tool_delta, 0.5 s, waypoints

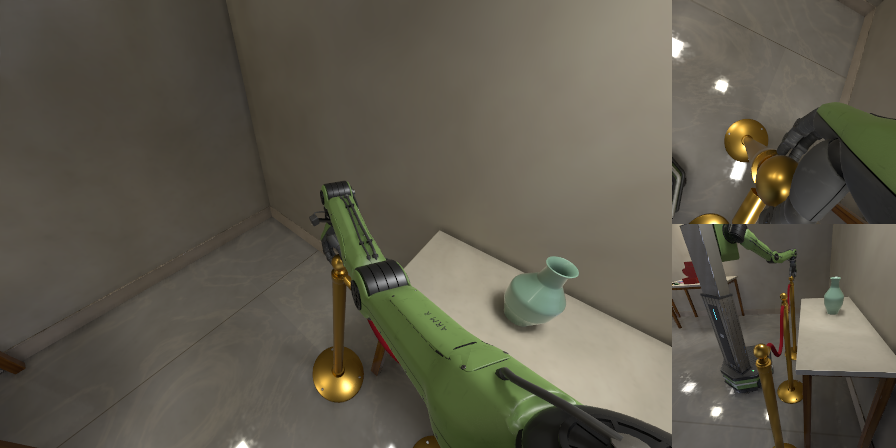R 10 605 503, 34 80 -50, -44 60 66, 59, tips 15 10 125, 24 83 125, 7 83 126, -10 40 66. Base. Camera 1547, 0 67 74, 100 0 0

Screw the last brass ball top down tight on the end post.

R502499501497424394501t500500500i500500500m500500500r500500499
